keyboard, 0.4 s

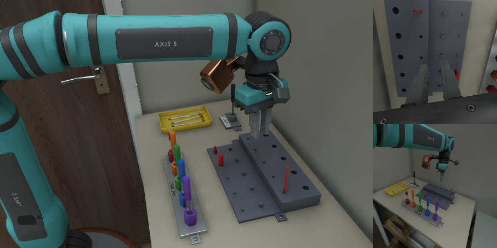R 140 417 575, 2 100 -3, -89 0 -46, 18. Camera 597, -4 56 83, 100 8 0

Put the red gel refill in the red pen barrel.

> d33 f19 s44 i1 e10
